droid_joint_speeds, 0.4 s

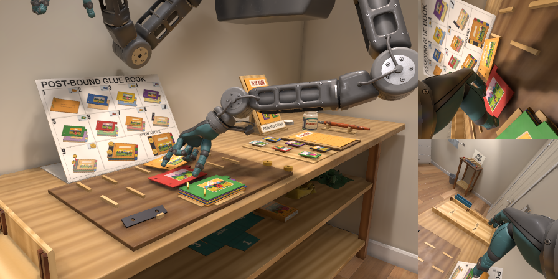R joints 33 23 -14 126 23 -114 26, 506 -214 432, 0 0 -100, 100 0 0, 96, tips 15 -12 123, 21 106 124, 4 106 125, -13 107 122. L joints 5 30 -67 108 -2 -39 -28, 317 -25 40, 58 4 -82, 3 100 7, 64, tips 13 -4 124, 21 -42 64, 4 -124 122, -10 -41 66. Torso joints 593. Base. Camera 883 596 333, -71 -67 -24, -69 73 0

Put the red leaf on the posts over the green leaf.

[0.00, 0.00, 0.00, 0.00, 0.00, 0.00, 0.00, 0.00, 0.000, 0.000, 0.000, 0.000, 0.000, 0.000, 0.000, 0.000, 0.000, 0.000, 0.000, 0.000, -0.02, -0.04, 0.00, -0.14, -0.04, 0.11, 0.01, 0.34, 0.000, 0.000, 0.000, 0.000, 0.000, 0.000, 0.000, 0.000, 0.000, 0.000, 0.000, 0.000, 0.000, 0.000, 0.000, 0.000]
